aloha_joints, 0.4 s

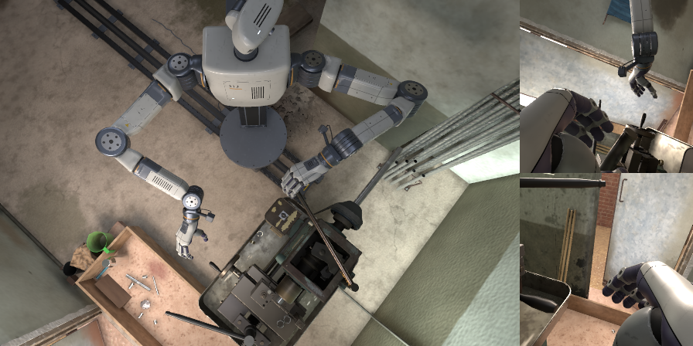R joints 94 44 -112 102 -157 64 -45, 688 -209 205, 51 25 -82, 72 -64 26, 69, tips 15 5 124, 21 89 125, 4 89 126, -12 90 122, -28 91 109. L joints 99 70 -74 125 103 -44 -28, 488 149 426, 54 -22 -81, -14 93 -34, 41, tips 16 -18 124, 21 -75 125, 4 -72 125, -13 -70 121, -28 -75 110. Torso joints 727. Camera 616 36 1408, -18 0 -98, 2 100 0
[1.720, 1.224, -1.292, 2.176, 1.797, -0.771, -0.482, 0.43, 0.016, -0.018, 0.124, 0.021, -0.075, 0.125, 0.004, -0.072, 0.125, -0.013, -0.070, 0.121, -0.028, -0.075, 0.110, 1.644, 0.764, -1.961, 1.782, -2.732, 1.110, -0.793, 0.72, 0.015, 0.005, 0.124, 0.021, 0.089, 0.125, 0.004, 0.089, 0.126, -0.012, 0.090, 0.122, -0.028, 0.091, 0.109, 0.727]

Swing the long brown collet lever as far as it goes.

[1.818, 1.205, -1.197, 2.128, 1.904, -0.913, -0.455, 0.74, 0.015, -0.004, 0.124, 0.021, -0.089, 0.125, 0.004, -0.089, 0.125, -0.013, -0.090, 0.122, -0.028, -0.090, 0.109, 1.644, 0.764, -1.961, 1.782, -2.732, 1.110, -0.793, 0.72, 0.015, 0.005, 0.124, 0.021, 0.089, 0.126, 0.004, 0.089, 0.126, -0.012, 0.090, 0.122, -0.027, 0.091, 0.109, 0.727]
